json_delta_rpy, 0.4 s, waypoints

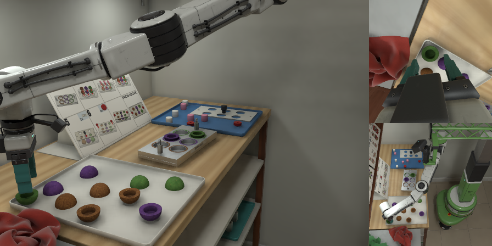R 764 445 63, 0 1 -100, 64 -77 -1, 66. Base. Camera 128 958 448, 39 -86 -32, -91 -41 -1

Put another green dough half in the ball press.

{"arm": {"position": {"x": 3.9, "y": 4.0, "z": -21.0}, "rotation": {"roll": -0.1, "pitch": 0.0, "yaw": 0.0}}, "base": {"forward": 0.1, "left": 0.0, "turn_left": 0.0}}
